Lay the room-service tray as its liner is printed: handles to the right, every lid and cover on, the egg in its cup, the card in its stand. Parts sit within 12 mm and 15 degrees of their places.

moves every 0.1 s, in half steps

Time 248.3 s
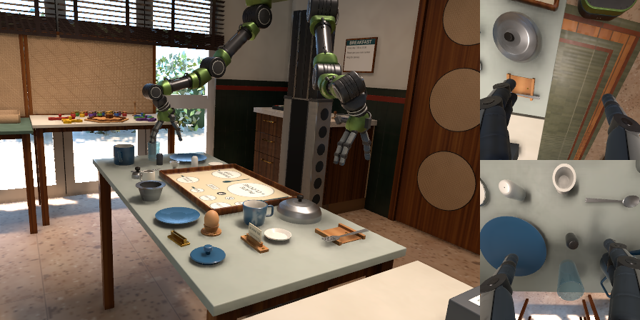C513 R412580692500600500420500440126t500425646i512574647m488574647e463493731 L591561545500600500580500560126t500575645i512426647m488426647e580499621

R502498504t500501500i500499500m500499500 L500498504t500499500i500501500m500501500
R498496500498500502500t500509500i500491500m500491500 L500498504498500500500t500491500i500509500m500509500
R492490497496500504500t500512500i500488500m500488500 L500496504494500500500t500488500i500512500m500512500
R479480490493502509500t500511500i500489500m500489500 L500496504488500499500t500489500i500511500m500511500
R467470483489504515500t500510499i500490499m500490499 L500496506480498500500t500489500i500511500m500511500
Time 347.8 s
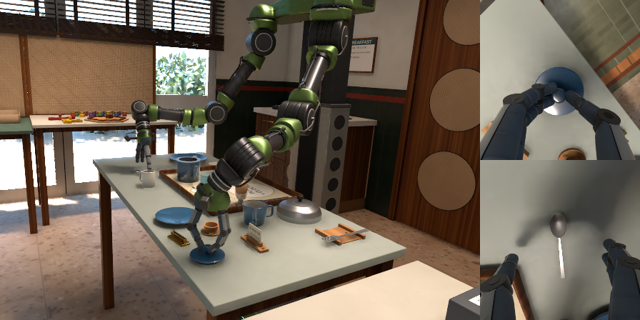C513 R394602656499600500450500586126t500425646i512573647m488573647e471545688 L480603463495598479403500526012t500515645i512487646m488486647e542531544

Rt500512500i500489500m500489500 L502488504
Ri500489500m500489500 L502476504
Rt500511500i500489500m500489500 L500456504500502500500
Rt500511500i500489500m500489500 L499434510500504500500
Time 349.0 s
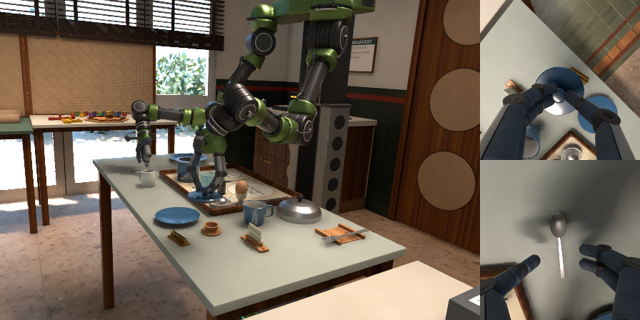C513 R394602656499600500450500586051t500465634i512533634m488533634e471545688 L475571487492598480408500538012t500515645i512487646m488486647e544542559

Rt500511495i500490496m500490496 L478470626500520500500
Rt500509499i500491499m500491499 L478476626500522500500
Rt500506499 L476484628502522500500
Rt500505500i500495500m500495500 L476488628502524500500
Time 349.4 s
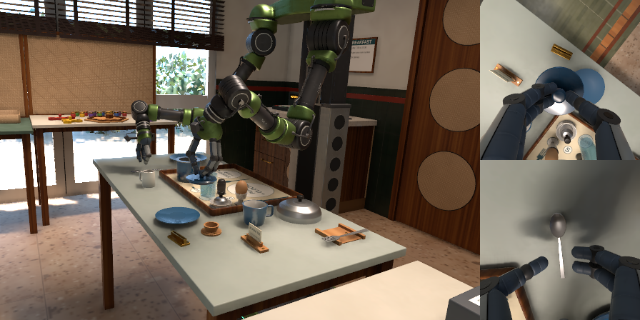C513 R394602656499600500450500586030t500476630i512523631m488523631e471545688 L471567510490598481413501550012t500515645i512487646m488486647e545548570

Rt500501500i500499500m500499500 L476492628502524500500
Rt500503499i500498499m500498499 L476496626502526500500
Rt500503500i500497500m500497500 L476498626502526500500
Rt500502499i500498499m500498499 L478498626500526500500
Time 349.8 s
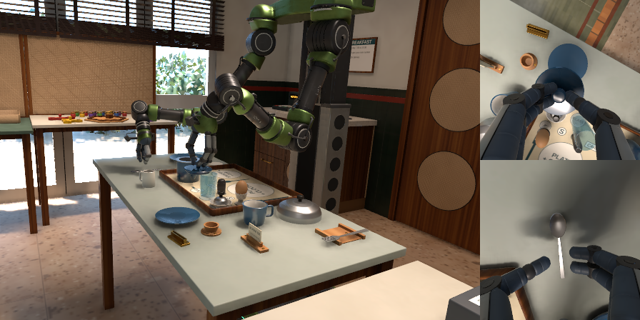C513 R394602656499600500450500586024t500479629i512520630m488520630e471545688 L466566532487598483422501563012t500515645i512487646m488486647e546551579

Rt500504498i500497499m500497499 L478498626500526500500
Rt500501500i500499500m500499500 L478498628502526500500
Rt500502500i500498500m500498500 L476498628502526500500
Rt500499501i500500501m500500501 L476498626502524500500
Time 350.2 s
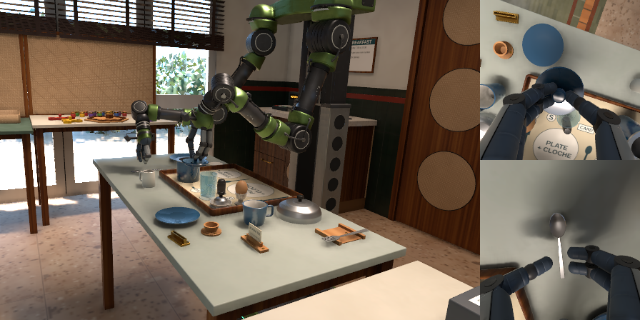C513 R394602656499600500450500586020t500481629i512518630m488518630e471545688 L462566555485598485433501574012t500515645i512487646m488486647e548554587

L476500626500524500500
Rt500499501 L478500626502522502500
L478500626502520502500
L478500626502520502500
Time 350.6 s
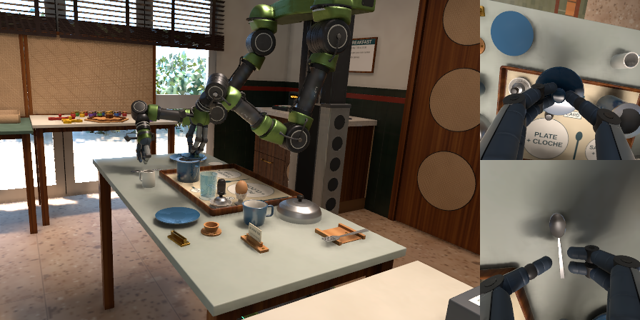C513 R394602656499600500450500586020t500481629i512518631m488518631e471545688 L457566578483598488444501583012t500515645i512487646m488486647e548554594

L478502626500518500500
L478504626500516500500
L476508626502514500500
L478510624502514500500
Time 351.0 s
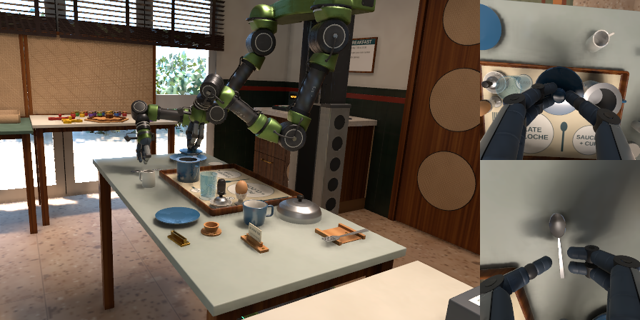C513 R394602656499600500450500586020t500481630i512518631m488518631e471545688 L452567600482598489452501588012t500515645i512487646m488486647e546554599

L477512620502512502500
L481516614500510502500
L483522596500508502500
L488526575502508500500
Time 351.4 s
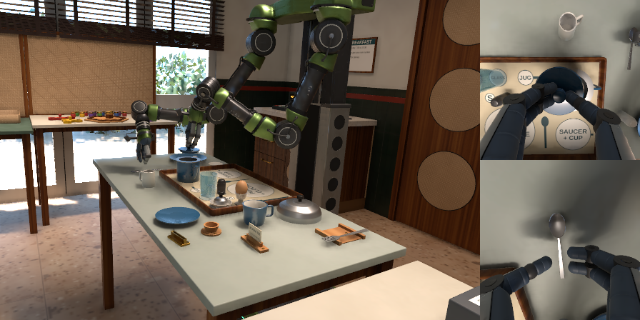C513 R394602656499600500450500586020t500481630i512518631m488518631e471545688 L448570621481598490458501591012t500515645i512487646m488486647e544554605

L494524547
L498518524
L501510508500502502500
L502504502
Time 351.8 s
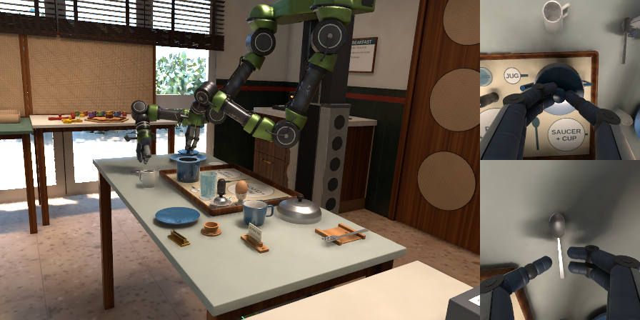C513 R394602656500600500450500586020t500481630i512518631m488518631e471545688 L447574627481598491461500592012t500515645i512487646m488486647e544553606

hold
hold
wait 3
R504498498 L504500496
hold
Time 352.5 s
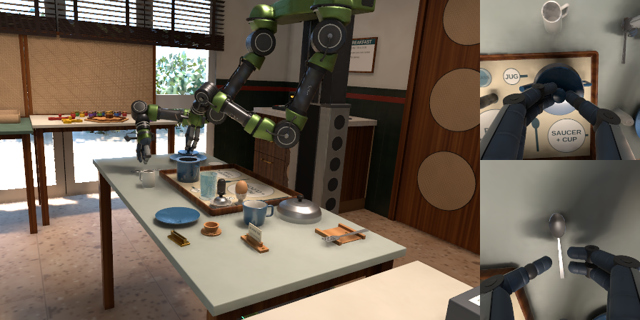C513 R394602656500600500450500586020t500481630i512518631m488518631e471545688 L447574627480598491461500592012t500515645i512487646m488486647e544553606

hold
hold
L504504498
L504510496
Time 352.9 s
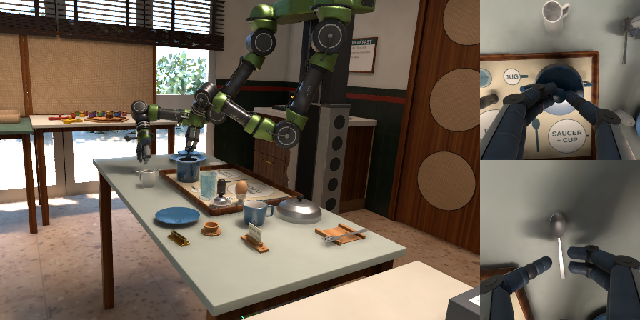C513 R394602656499600500450500586020t500481630i512518631m488518631e471545688 L447575627480598491461500592012t500515645i512487646m488486647e544554606

L506520496
L506526496502500500500
L504526498
L502518498
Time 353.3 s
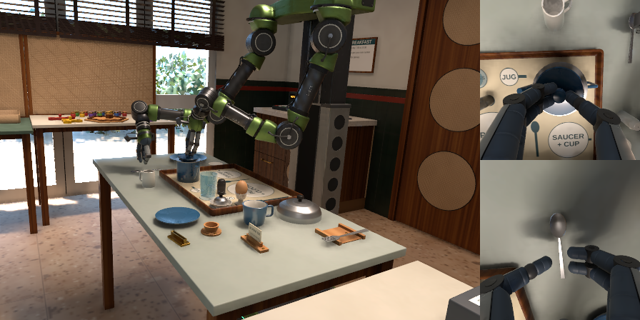C513 R394602656500600500450500586020t500481630i512518631m488518631e471545688 L447580626481598492461500592012t500515645i512487646m488486647e546554605

L502510500
L502506500
hold
hold
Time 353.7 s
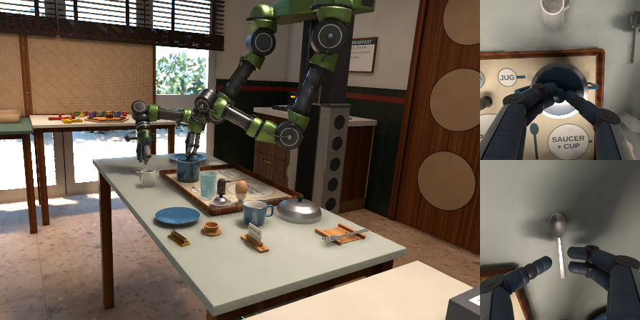C513 R394602656500600500450500586020t500481630i512518631m488518631e471545688 L447581626481598492461500592012t500515645i512487646m488486647e546554605

hold
L504500498t500494498m500505499
Lt500498499i500502499m500502499
Lt500501500i500499500m500499500
Lt500502500i500498500m500498500
Lt500503500i500496500m500496500
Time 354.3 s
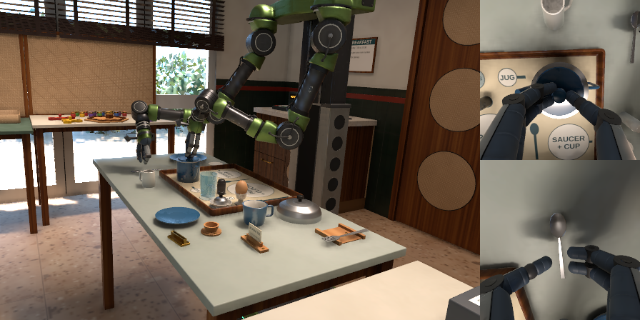C513 R394602656499600500450500586020t500481630i512518631m488518631e471545688 L447581626481598492461500592015t500517646i512486647m488484647e547554605

Lt500504500i500495500m500495500
Lt500506500i500493500m500493500
L502498500m500495500
Lt500503500i500496500m500497500
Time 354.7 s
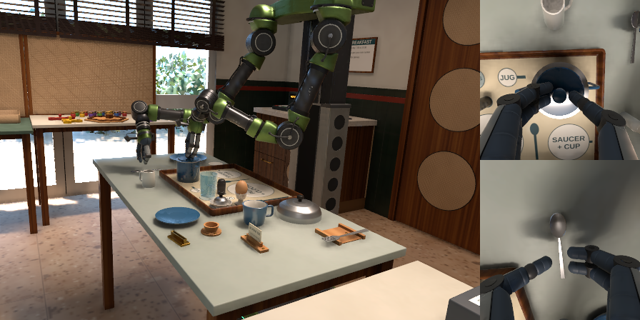C513 R394602656500600500450500586020t500481630i512518631m488518631e471545688 L447581626481598492461500592026t500523646i512480647m488478647e547554605

hold
hold
hold
R504506500500502500500 L502490500
R506514500 L502480498
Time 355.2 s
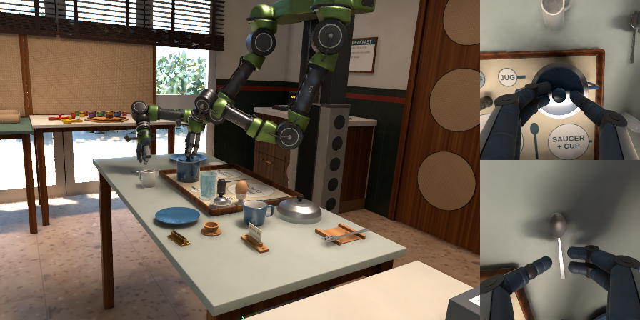C513 R394602656500600500450500587020t500481630i512518631m488518631e471545688 L447580626481598492461500592029t500524646i512478647m488477647e546554605

R506528500 L499468490
R504536500500502498500 L494464478
R504536500 L484472451500498498500
R502528500 L476488424
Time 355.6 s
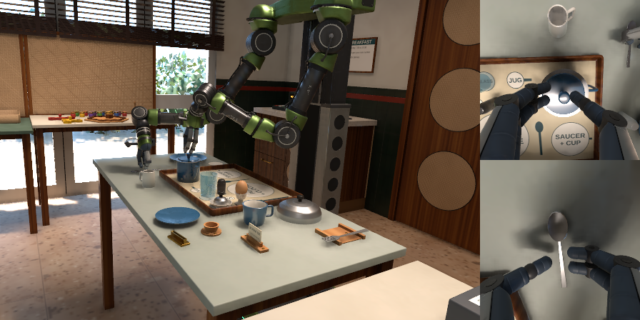C513 R395609656501600500451500587020t500481630i512518631m488518631e470545688 L445575621481598492461500592029t500524646i512478647m488477647e543553605

R502520498 L470504398502496496500
R502512498t500504500i500496500m500496500 L469512382502498496500
Rt500505500i500495500m500495500 L470518374502496496500
Rt500505500i500495500m500495500 L474520372502496494500
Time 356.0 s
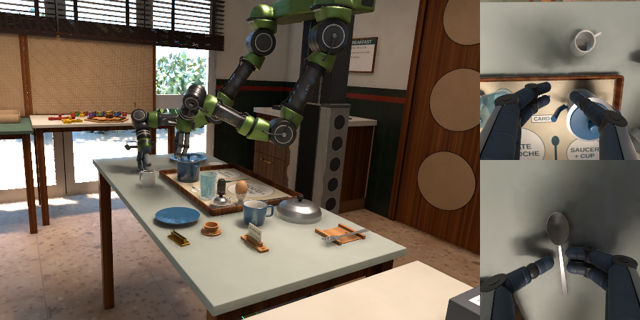C513 R395611656501600500451500587014t500484630i512515631m488515631e470544688 L439578600484598493459500591029t500524646i512478647m488477647e538551599

Rt500505500i500495500m500495500 L480520371504494494500
Rt500505500i500495500m500495500 L486520371503494492500
Rt500505500i500495500m500495500 L494520368503494492500
Rt500505500i500495500m500495500 L500520370503494492500
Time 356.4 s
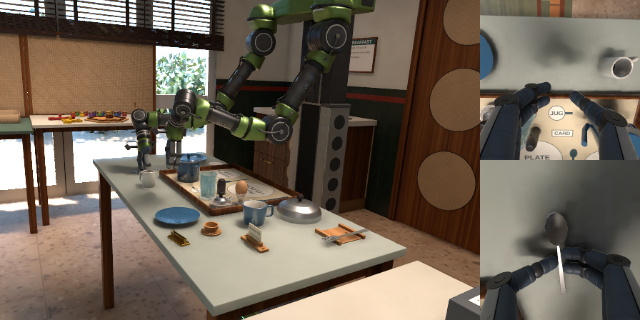C513 R395611656501600500451500587003t500489630i512510631m488510631e470544688 L437582577490599495456500590029t500524646i512478647m488477647e531547590

Rt500503500i500495500m500495500 L508520369503494492500
Rt500501499i500499499m500499499 L514520371503494492500
Rt500503497i500498497m500498497 L522520370504494494500
Ri500498497m500498497 L530522373504496494500
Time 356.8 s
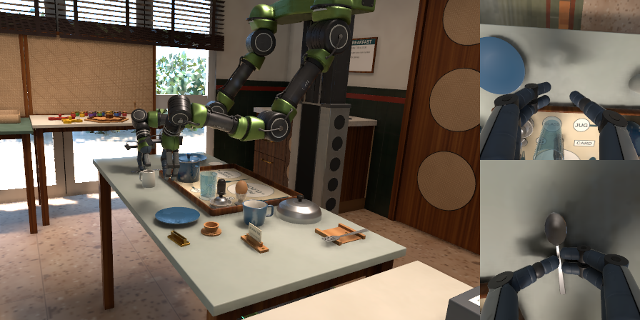C513 R395611656501600500451500587001t500491629i512509631m488509631e470544688 L439586554494600498453499588029t500524646i512478647m488477647e527543580

Rt500505498i500495498m500495498 L538522375502496494500
Rt500505498m500495498 L545520378502496494500
Rt500506497i500494498m500494498 L549522384502496494500
L552524392502496496500
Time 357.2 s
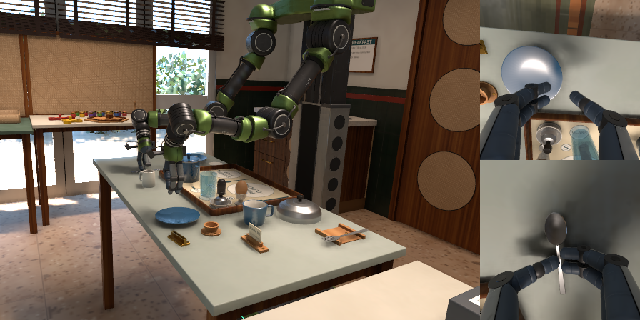C513 R395611656500600500451500587001t500491629i512509631m488509631e470545688 L447590532498600499450500587029t500524646i512478647m488477647e527539569

L547530412
L539536435500498498500
L525532464
L513526483500500498500
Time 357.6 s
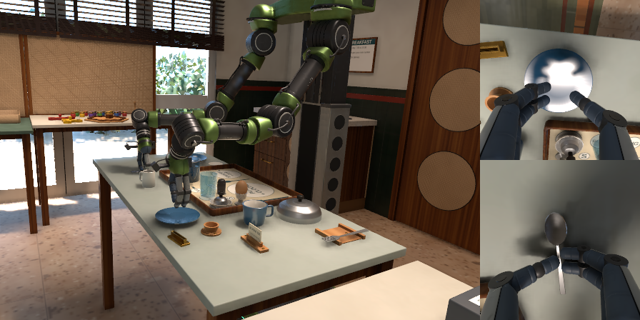C513 R395611655501600500451500587001t500491629i512509631m488509631e470545688 L453596521500600500450500586029t500524646i512478647m488477647e528536563

L506514496
L502506500
hold
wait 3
L500498502
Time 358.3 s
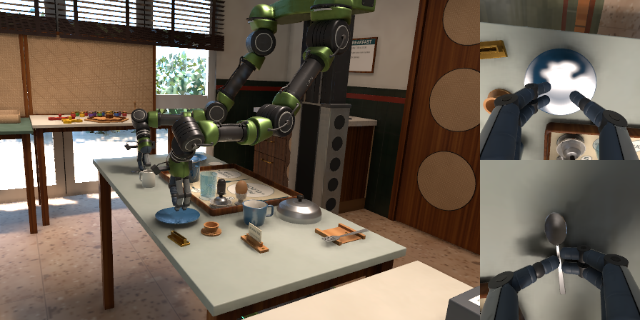C513 R395611655501600500451500587001t500491629i512509631m488509631e470545688 L453598521500600500450500586029t500524646i512478647m488477647e528536562

L500498504
hold
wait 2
Li500499500
Lt500512502i500488502m500488502
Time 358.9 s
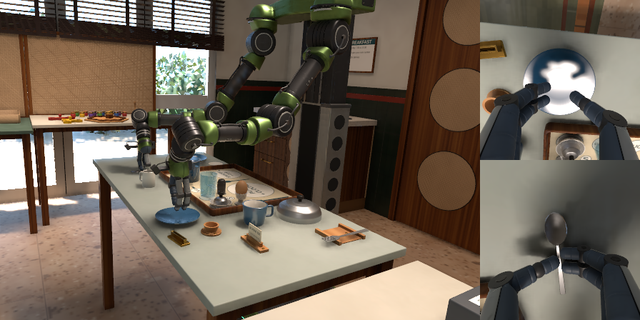C513 R395611655501600500451500587001t500491629i512509631m488509631e470545688 L453598521500600500450500586029t500524646i512478647m488477647e528536562

Lt500539501i500461501m500462501
Lt500564491i500442495m500435491
Lt500563482i500437485m500438485
Lt500547479i500452480m500453480
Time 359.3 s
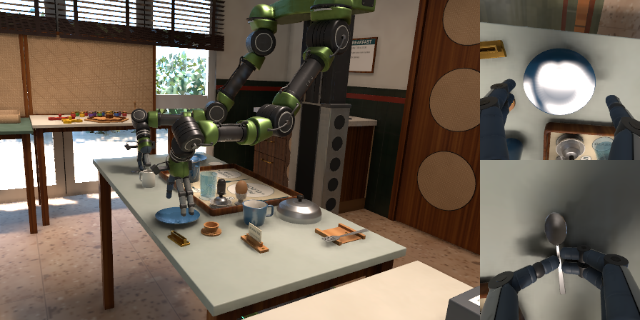C513 R395611655501600500451500587001t500491629i512509631m488509631e470545688 L453598521500600500450500586126t500587638i512417642m488415641e528536562

Li500472483m500475484
Lt500510492
hold
Lt500496502i500504502m500503501
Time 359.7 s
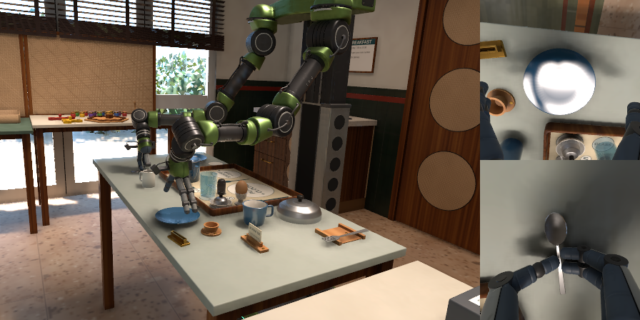C513 R395611655501600500451500587001t500491629i512509631m488509631e470545688 L453598521500600500450500586126t500603627i512399630m488398629e528536562

R502496502 Lt500487509i500513509m500513508
R502490502 Lt500487509i500513508m500513508
R502480502500500502500 Lt500488509i500512508m500513509
R504470500500500504500 Lt500493505i500509505m500509506
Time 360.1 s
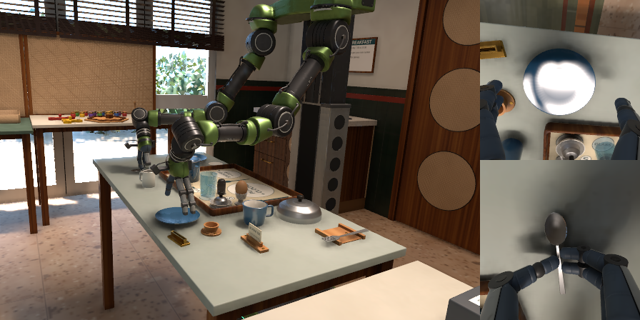C513 R395609656500600500451500587001t500491629i512509631m488509631e471545688 L453598521500600500450500586126t500589637i512413639m488412638e528536562

R508456499498500506500 Lt500494504m500505504
R512440499497500508500 Lt500497502i500502501m500502501
R522420496495498512500 Lt500494503i500504502m500504502
R536406493495500514500 Lt500499501i500499500m500502501
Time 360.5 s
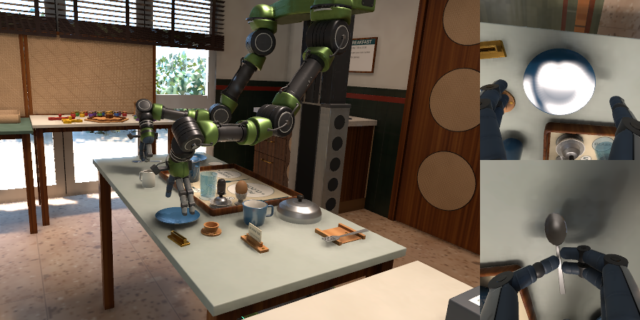C513 R396600655495600498451499587001t500491629i512509631m488509631e475547689 L453598521500600500450500586126t500584640i512417641m488416641e528536562

R557402488493500517500 Lt500496502i500502501m500504502
R575408484493500517500 Lt500499500i500499499m500501500
R593420479493498515500 Lt500501500i500500501m500499500
R604434476493498511500 Lt500502499i500499500
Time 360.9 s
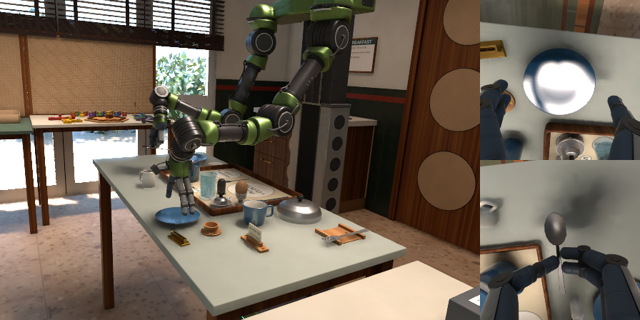C513 R410582652484598494451497587001t500491629i512509631m488509631e488553691 L453598521500600500450500586126t500583641i512417641m488418642e528536562

R614450473492498505500 Lt500502499
R620462473
R622472472496500498500
R624480472496500496500
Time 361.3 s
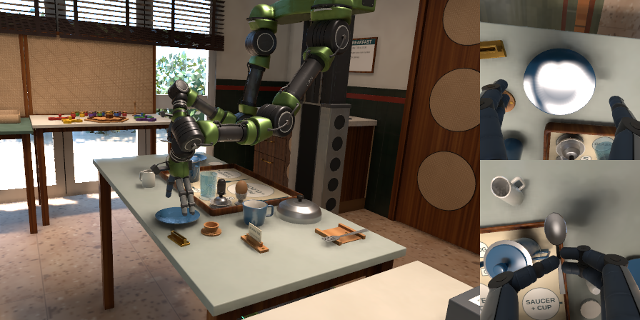C513 R428576647482598491450499587001t500491629i512509631m488509631e504557693 L453598521500600500450500586126t500584640i512417641m488417641e527536562

R624488470496498494500
R624496470497498492500
R624502470499498490500
R624506470501500488500
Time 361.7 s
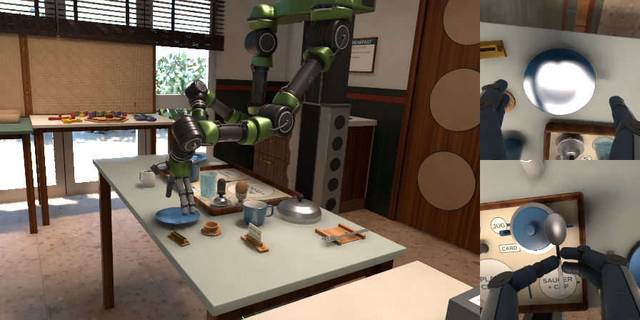C513 R450575642486598490450502587001t500491629i512509631m488509631e518559698 L453598521500600500450500586126t500584640i512417641m488417641e527536562

R624510470503498488500
R622516472503498488500
R620526473503498490500
R618536473505500490500
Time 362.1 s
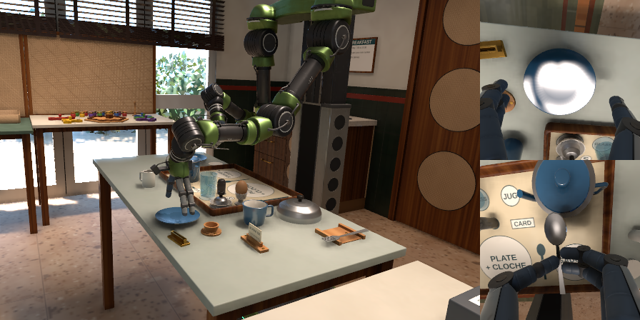C513 R475578636493599492449503586001t500491629i512509631m488509631e529558706 L453598521500600500450500586126t500584640i512417641m488417641e527536562

R610550473505500492500
R600562476505500492500
R583578481506500494500
R567588485508500493500
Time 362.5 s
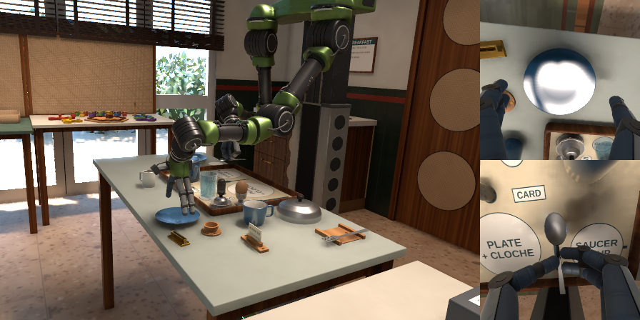C513 R492590632497600497450502586001t500491629i512509631m488509631e533556716 L453598521500600500450500586126t500584640i512417641m488417641e527536562

R543586491508500495500
R526574496
R512552499502500498500
R506532502
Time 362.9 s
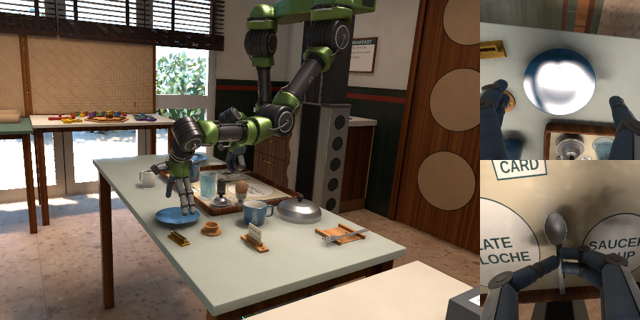C513 R496602631499600500450500586001t500491629i512509631m488509631e532555720 L453598521500600500450500586126t500584640i512417641m488417641e527536562

R502516500
hold
hold
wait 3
R500500504
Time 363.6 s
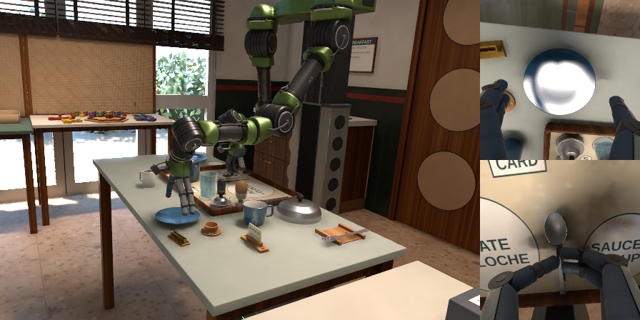C513 R496604630500600500450500586001t500491629i512509631m488509631e532555720 L453598521500600500450500586126t500584640i512417641m488417641e527536562

hold
hold
hold
R500504502
R500512504502500500500
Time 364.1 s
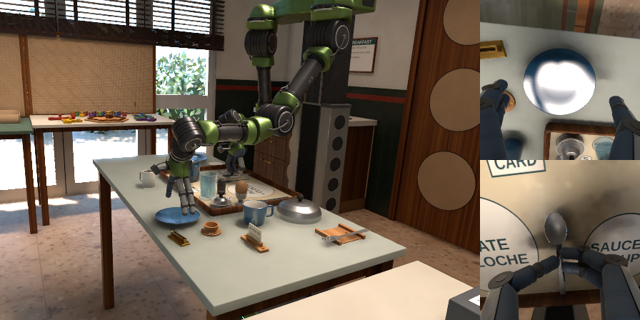C513 R496604631500600500450500586001t500491629i512509631m488509631e532555720 L453598521500600500450500586126t500584640i512417641m488417641e527536562

R500518504
R500522504
R500522502
R502518502
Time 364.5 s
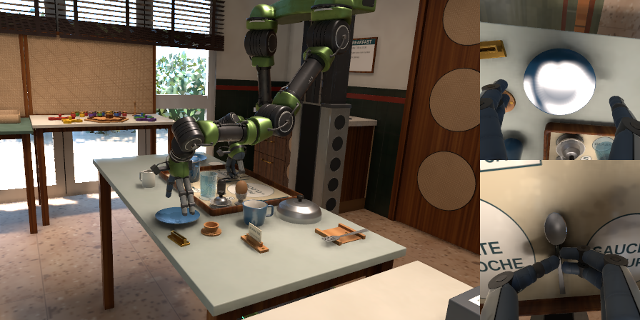C513 R496608631500600501450499586001t500491629i512509631m488509631e532555720 L453598521500600500450500586126t500584640i512417641m488417641e527536562

R502512502
R502508502t500505498i500496498m500496498
Rt500502499i500499499m500499499
Rt500499500i500501500m500501500
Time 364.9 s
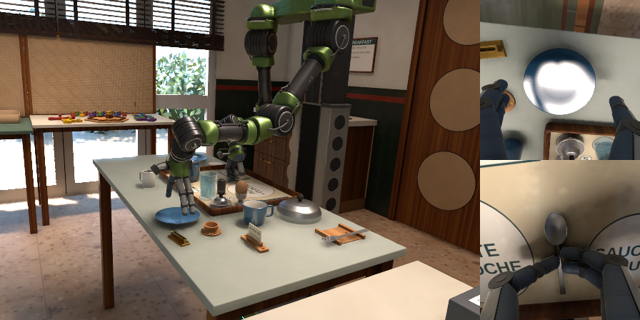C513 R496609631500600501450499586001t500491629i512509631m488509631e532555720 L453598521500600500450500586126t500584640i512417641m488417641e527536562

Rt500497500i500502500m500502500
Rt500496500i500504500m500504500
Rt500494501i500505500m500505500
Rt500491501i500507500m500507500
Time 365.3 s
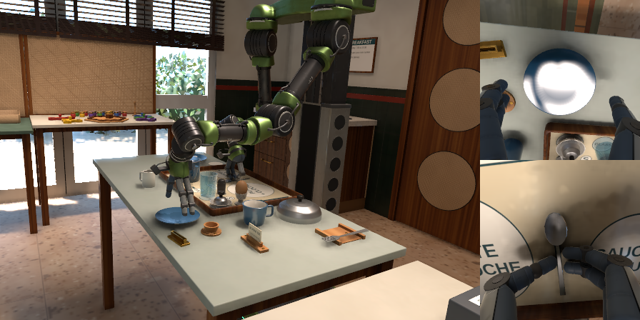C513 R496610631500600501450499586009t500487629i512513631m488513631e532555720 L453598521500600500450500586126t500584640i512417641m488417641e527536562

Rt500492501
Rt500496500
Rm500501499
Ri500500499
hold
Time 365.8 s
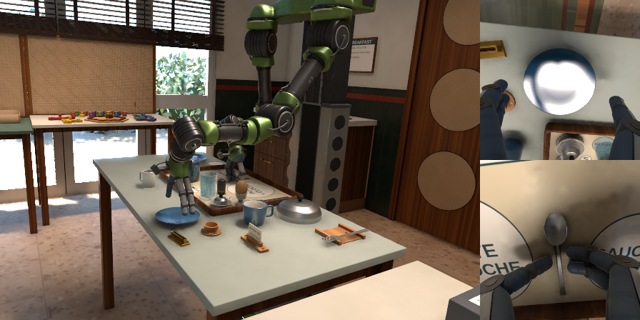C513 R496610631500600501450499586018t500481629i512517631m488517630e532555720 L453598521500600500450500586126t500584640i512417641m488417641e527536562

Rt500501500
hold
hold
R500490500 L502506502
R500478500 L502514502
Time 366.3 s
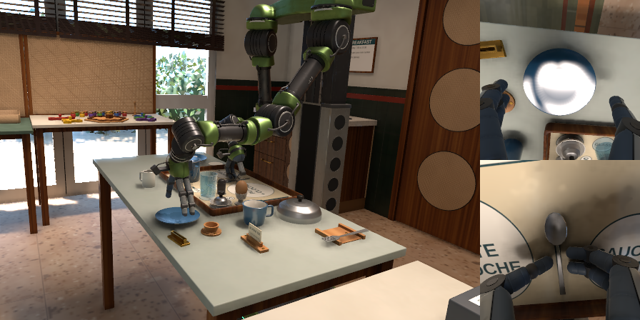C513 R496609631500600501450499586017t500482629i512517630m488517630e532555720 L453598521500600500450500586126t500584640i512417641m488417641e527536562

R496456496 L502528502
R490436495498502498500t500499500i500502500m500502500 L500536500
R476412498496504500500 L500536500
R458398505496510500500i500501500m500501500 L502530502
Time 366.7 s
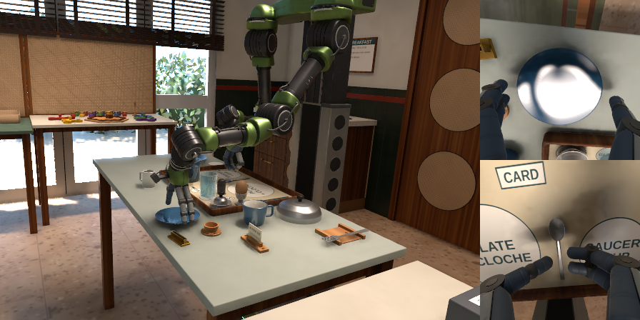C513 R493597630500600499451501587019t500481629i512518630m488518630e532556718 L453604521500600500450500586126t500584640i512417641m488417641e527535561

R439396519496514502500t500499500 L502520502
R424404532496520504500 L502512502t500497502i500504503m500506503
R413418547494522506500 L502506502t500496503i500505504m500507504
R408430559495526508500 Li500506503
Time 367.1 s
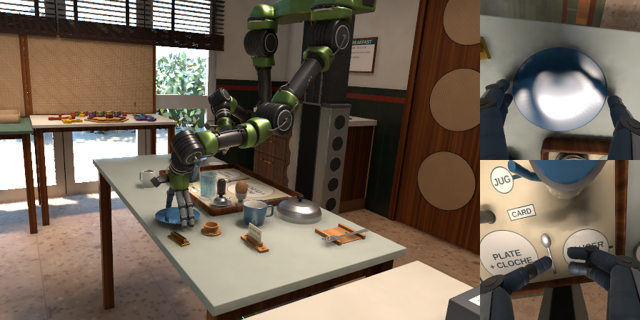C513 R481582635498600496460503592020t500481629i512518630m488518630e532557711 L453607521500600500450500586126t500582642i512419643m488420643e526534561

R405442570495526510500 Lt500495503i500508504m500505503
R406452578497528512500 Lt500494503i500509502m500505502
R410460585497528512500 Lt500493502i500505501m500505501
R415466593499530512500 Lt500499501i500499500m500505501
